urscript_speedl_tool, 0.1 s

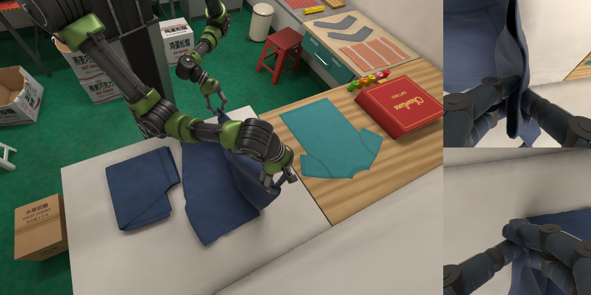R 200 614 216, 16 93 -34, -92 2 -40, 0, tips 0 -4 141, 12 8 144, -12 8 144. L 27 719 590, 37 64 -68, 93 -21 31, 0, tips 0 6 146, 12 -3 147, -12 -6 148. Base. Camera 865, 4 87 50, 100 -5 0

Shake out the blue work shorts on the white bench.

speedl(in_tool([-0.005, -0.055, 0.004, -0.03, -0.01, 0.00]), a=5) # right
rq_move(255) # right
set_thumb([0.000, 0.000, 0.000]) # right
set_index([0.000, 0.000, 0.000]) # right
set_middle([0.000, 0.000, 0.000]) # right
speedl(in_tool([0.030, 0.045, 0.015, 0.02, 0.01, -0.14]), a=5) # left
rq_move(255) # left
set_thumb([0.000, 0.000, 0.000]) # left
set_index([0.000, 0.000, 0.000]) # left
set_middle([0.000, 0.000, 0.000]) # left
set_base([0.000, 0.000, 0.00])
